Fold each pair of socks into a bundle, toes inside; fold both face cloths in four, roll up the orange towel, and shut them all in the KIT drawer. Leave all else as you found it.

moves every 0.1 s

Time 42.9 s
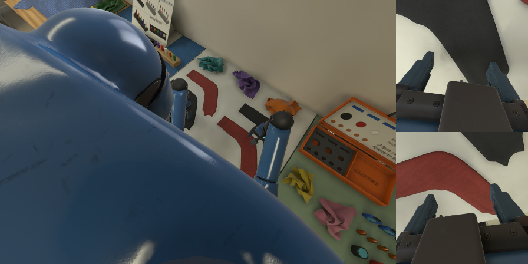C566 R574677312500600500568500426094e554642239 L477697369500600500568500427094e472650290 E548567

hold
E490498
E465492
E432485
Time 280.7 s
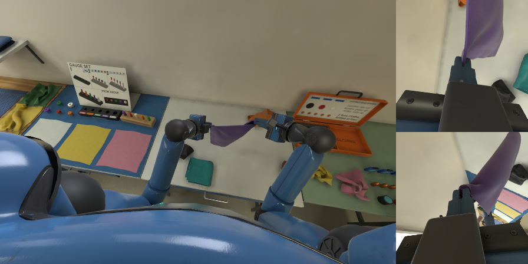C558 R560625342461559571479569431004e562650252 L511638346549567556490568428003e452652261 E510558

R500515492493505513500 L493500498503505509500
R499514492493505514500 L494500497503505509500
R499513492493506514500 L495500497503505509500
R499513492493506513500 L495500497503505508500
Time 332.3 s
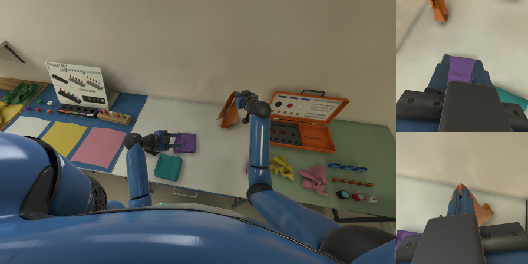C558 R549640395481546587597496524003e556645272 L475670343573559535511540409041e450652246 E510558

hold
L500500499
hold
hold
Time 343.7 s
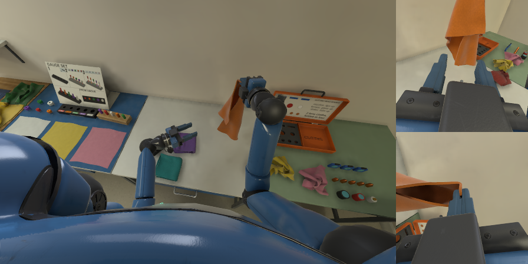C558 R544598372491531594497405531003e552645271 L494655352589506546546500411050e449652245 E510558

R498500501500506500500 L503499501501498499503
R498500501501507500500 L504498501
R498499500501507500500 L504498501500498499500
R498499500500507500500 L505499501500498499500
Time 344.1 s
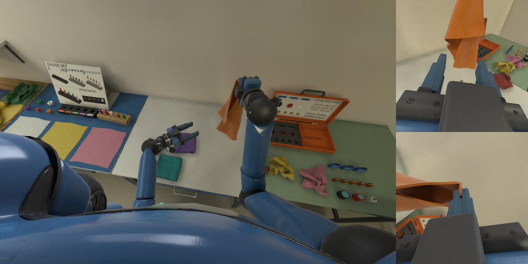C558 R543598373500531595500405531003e549645270 L496655352587504548548500412053e449652244 E510558

R498499500500507500500 L505499501501498499500
R498500500500508500500 L504499501501498499500
R497500500500508500500 L505499501501498499500
R497500501500507500500 L505498501501498499500
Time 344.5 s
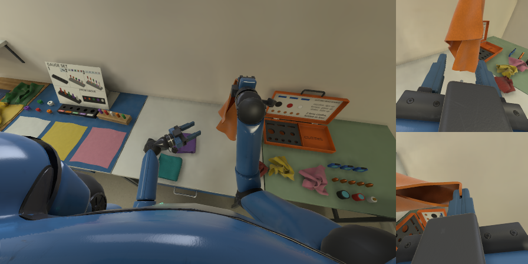C558 R542598373511531594504405531003e546644271 L498654353586502551551501414053e448652243 E510558

R497500501500508500500 L504498501
R498499500500508500500 L505499501500499499500
R498499500500507500500 L505499501501498498500
R497500500500507500500 L504499501501498498500
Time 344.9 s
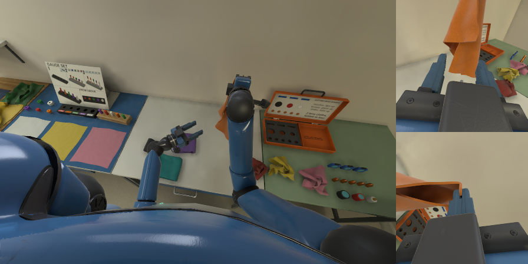C558 R541598373521531593507405531003e542643273 L500654353585501553553500415053e448651242 E510558

R497500499500507500500 L504499501501498499500
R498500499500507500500 L504499501
R498499500501506500500 L504498501500498499500
R498499500501506500500 L504498501
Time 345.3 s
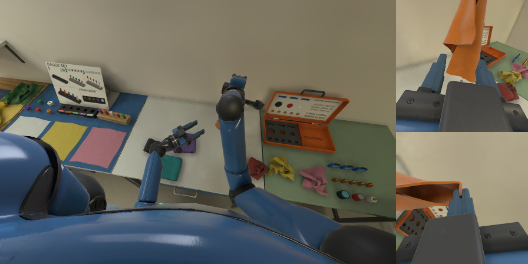C558 R540598373531531590510405529003e539642274 L502653354583498555555500417053e447651242 E510558

R498499500500506500500 L503499500501499499500
R498499500500505501500 L503499501501499499500
R499500500500504501500 L503499501
R499500499500504500500 L503499500500499499500
